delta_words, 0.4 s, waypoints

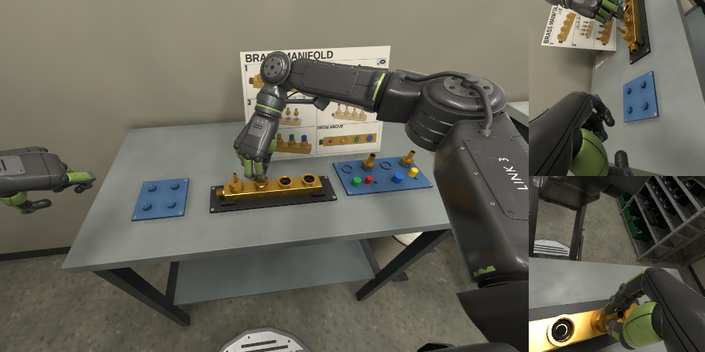R -7 381 359, 1 100 1, -52 1 -86, 4, tips 14 36 124, 24 53 125, 6 57 125, -10 40 60, -21 40 54. L -367 326 245, -23 93 29, -80 0 -61, 22, tips 17 -21 106, 17 -73 107, 6 -43 74, -10 -40 66, -21 -39 60. Base. Head -7 47. Camera 1347, 0 74 68, 100 0 0

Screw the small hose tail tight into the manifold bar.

R right 0 cw 51 close 4t504513496i498495498m499492497r499502497l500501498 L right 0 open 1t500500500i500500500m500500499r500500500l500500500 B500500500 E500500
